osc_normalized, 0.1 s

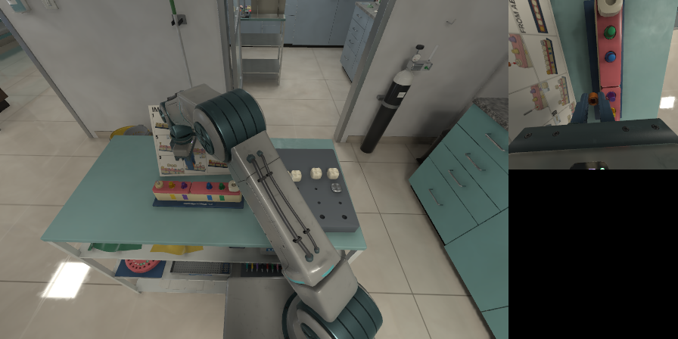R 548 374 155, -1 0 -100, -100 4 1, 17. Base. Camera 2 149 735, 66 -1 -75, -2 -100 0

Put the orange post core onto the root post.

[-0.039, 0.142, -0.002, 0.000, 0.000, 0.000, 1.00, 0.000, 0.000, 0.000]
